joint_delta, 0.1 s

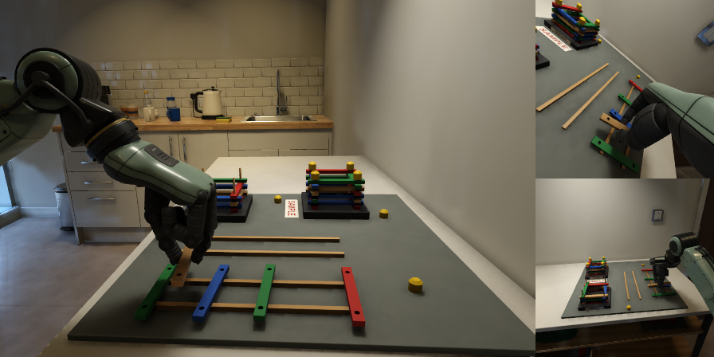R joints -9 -7 129 -7 -85 10, 499 58 64, 1 0 -100, 100 -5 1, 0, tips 19 42 148, 22 69 150, 8 53 78, -13 50 70. Torso joints 690. Base. Camera 605 -366 284, 2 96 -26, 100 -3 -2

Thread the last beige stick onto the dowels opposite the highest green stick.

R477535521564448411499t501513496i502488496m500501498r500500498 B500500500
